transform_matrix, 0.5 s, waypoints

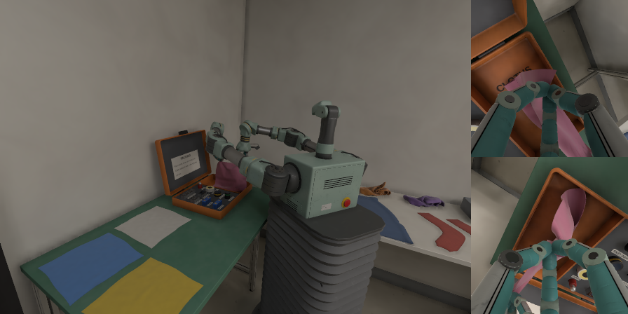R 602 94 191, 14 5 -99, -64 76 -5, 0, tips 0 -5 148, 9 6 147, -6 3 148. L 720 195 191, 32 -22 -92, 59 -71 38, 0, tips 0 4 148, 8 -3 148, -7 -4 149. Base. Camera -601 677 622, 87 -39 -28, -40 -92 4
right matrix: -0.753 -0.643 0.140 0.602 -0.642 0.765 0.052 0.094 -0.140 -0.051 -0.989 0.191; gripper: 0.000; thumb: 0.000 -0.005 0.148; index: 0.009 0.006 0.147; middle: -0.006 0.003 0.148
left matrix: 0.738 0.595 0.319 0.720 0.668 -0.711 -0.220 0.195 0.095 0.375 -0.922 0.191; gripper: 0.000; thumb: 0.000 0.004 0.148; index: 0.008 -0.003 0.148; middle: -0.007 -0.004 0.149
base: 0.000 0.000 0.000

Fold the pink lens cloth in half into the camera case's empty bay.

right matrix: -0.753 -0.643 0.139 0.602 -0.644 0.763 0.044 0.094 -0.134 -0.057 -0.989 0.230; gripper: 0.003; thumb: 0.000 0.009 0.140; index: -0.007 -0.004 0.137; middle: 0.010 -0.006 0.137
left matrix: 0.738 0.595 0.319 0.720 0.668 -0.711 -0.220 0.195 0.096 0.375 -0.922 0.229; gripper: 0.006; thumb: 0.000 -0.009 0.140; index: -0.010 0.005 0.137; middle: 0.012 0.007 0.137
base: 0.000 0.000 0.001
